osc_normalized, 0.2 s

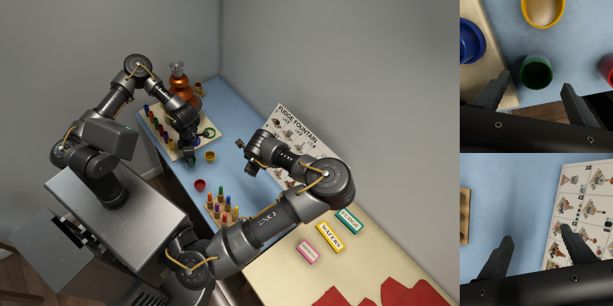R 505 -168 972, 33 13 -94, 93 11 34, 68. L 443 144 818, 0 0 -100, -70 -71 0, 74. Base. Camera -6 -375 1867, 46 30 -83, 60 -80 4

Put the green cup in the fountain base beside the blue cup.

[0.000, 0.000, 0.000, 0.000, 0.000, 0.000, -0.23, 0.002, -0.001, -0.128, 0.000, 0.000, 0.000, -0.35, 0.000, 0.000, 0.000]
